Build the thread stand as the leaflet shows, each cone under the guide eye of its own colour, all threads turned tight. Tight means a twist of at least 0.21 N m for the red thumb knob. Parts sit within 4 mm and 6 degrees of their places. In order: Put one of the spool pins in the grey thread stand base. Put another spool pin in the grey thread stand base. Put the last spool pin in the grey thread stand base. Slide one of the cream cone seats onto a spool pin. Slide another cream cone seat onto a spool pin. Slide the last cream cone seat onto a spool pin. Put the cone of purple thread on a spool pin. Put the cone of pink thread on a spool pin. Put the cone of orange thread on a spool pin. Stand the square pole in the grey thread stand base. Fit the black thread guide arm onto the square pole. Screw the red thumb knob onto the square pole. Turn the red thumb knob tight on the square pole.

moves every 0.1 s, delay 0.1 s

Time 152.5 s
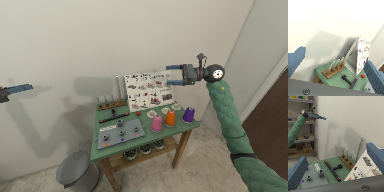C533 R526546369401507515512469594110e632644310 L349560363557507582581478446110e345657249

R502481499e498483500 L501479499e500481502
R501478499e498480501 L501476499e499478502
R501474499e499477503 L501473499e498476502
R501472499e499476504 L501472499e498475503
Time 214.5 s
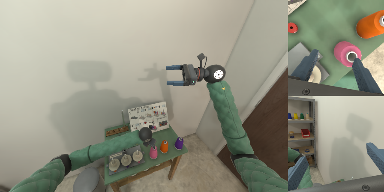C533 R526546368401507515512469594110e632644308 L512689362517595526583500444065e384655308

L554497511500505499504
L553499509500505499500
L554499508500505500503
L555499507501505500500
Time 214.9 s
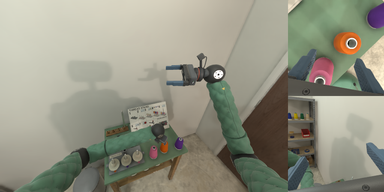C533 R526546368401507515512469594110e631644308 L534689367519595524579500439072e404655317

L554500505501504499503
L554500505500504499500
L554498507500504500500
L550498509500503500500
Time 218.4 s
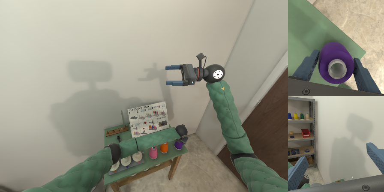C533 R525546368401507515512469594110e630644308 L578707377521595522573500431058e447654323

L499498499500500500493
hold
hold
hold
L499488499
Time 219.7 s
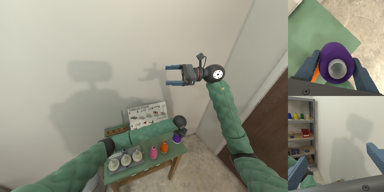C533 R525546368401507514512469594110e630644308 L566677374520595523576500435058e437648329

L445483487500493500500
L442490486500493500500e454507488
L441493486499493500500e454508485
L441495485499493500500e453506483
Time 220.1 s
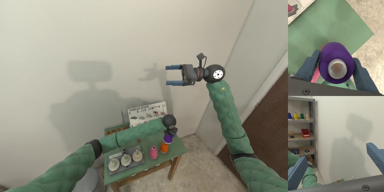C533 R525546368401507515512469594110e631644308 L544670369518595525581500442058e418649326

L442495485500493501500e453503483
L442496484500493501500
L441497484500493500500
L443497484500493500500
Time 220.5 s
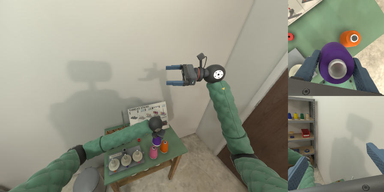C533 R526546368401507515512469594110e631644308 L521669363515595527587500450058e398652318

L442498482500492500500
L443498482500492500500
L443499481500492501500
L445498481500492501500
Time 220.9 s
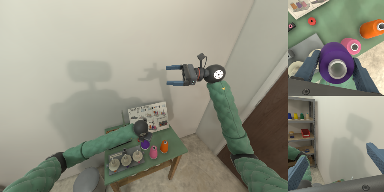C533 R526546368401507515512469594110e632644308 L497668356513595528592500460058e377651307

L445499480499491500500
L444499480499491500500
L445500480500492500500
L455501483500493500500
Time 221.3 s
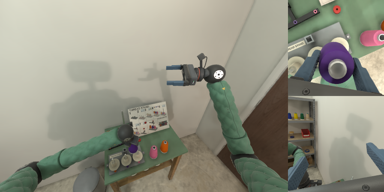C533 R526546368401507515512469594110e632644308 L475668349509595529596500472058e358647293

L465504486500494500500
L481511492
L492515497
L498511499
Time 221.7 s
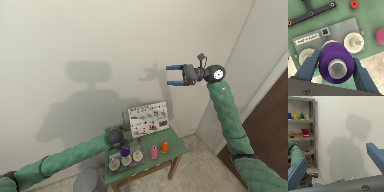C533 R526546368401507515512469594110e632644309 L463672344507595530598499478058e345643282

L500504499
hold
hold
hold
hold
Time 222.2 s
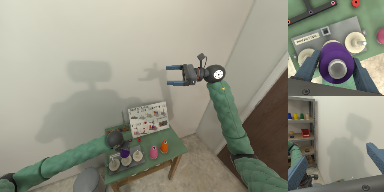C533 R526546368401507515512469594110e632644308 L463674344507595530598500478058e345643280

hold
L501498499
hold
hold
hold
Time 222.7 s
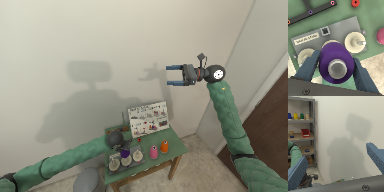C533 R526546368401507515512469594110e632644308 L463674344507595530598500478058e345644280

L499508499500500501500
L499518500
L499530499
L500536498
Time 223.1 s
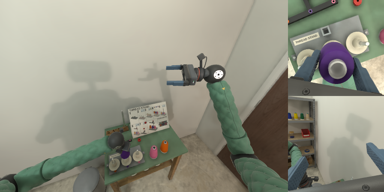C533 R526546368401507515512469594110e632644308 L463679345506595530598500478058e345645279

L499538498
L500534499
L500527499
L500518499
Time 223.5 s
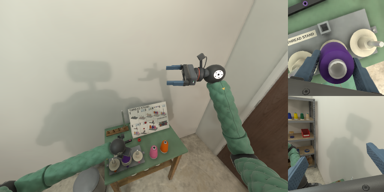C533 R526546368401507515512469594110e632644308 L463694344506595529598500478058e346648274

L499508499
hold
hold
hold
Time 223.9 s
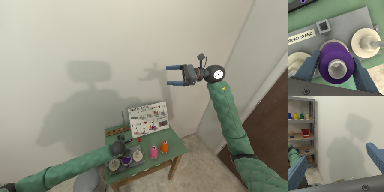C533 R526546368401507515512469594110e632644309 L463698345507595530598500478058e346649273

L500501499500500501516
hold
hold
hold
L500497500
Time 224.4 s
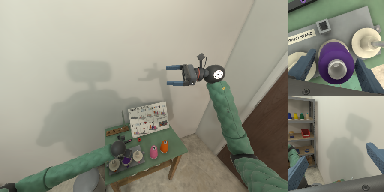C533 R526546368401507515512469594110e632644309 L463698344506595530598501478074e346650273

L501491504
L504483509
L513473515500501500500
L523469519500503500500
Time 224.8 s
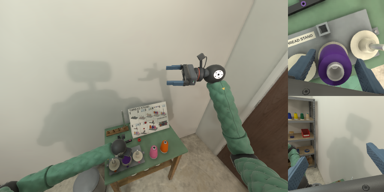C533 R526546368401507515512469594110e632644309 L464695346506595530598501478074e347649275

L537473519500506500500
L546485513499508500503
L553495507499510500500e542511535
L554502503500510500504e542511531
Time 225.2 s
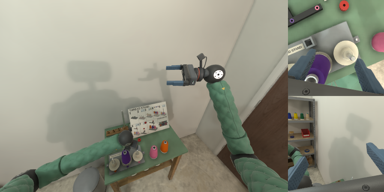C533 R526546368401507515512469594110e632644308 L477685354508595529596501470074e359652288

L556505501500511500500
L554506500500511500500
L553505501500511500500
L548505501499509500500
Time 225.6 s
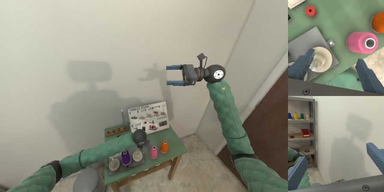C533 R526546368401507515512469594110e632644308 L500687355512596526590501456078e377657300

L538503503500506499500
L525501503500504499500
L512500501
L503499500
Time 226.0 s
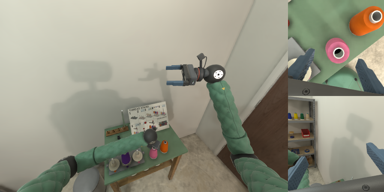C533 R526546368401507515512469594110e631644308 L516690356514596524585501448078e390659306

hold
hold
hold
hold
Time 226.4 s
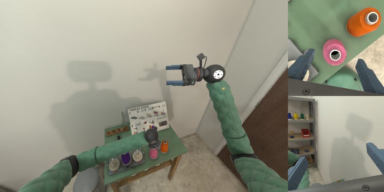C533 R526546368401507515512469594110e631644308 L518690357515596524585500447078e391659307

L500505499
L500512500
L500521501
L501526502
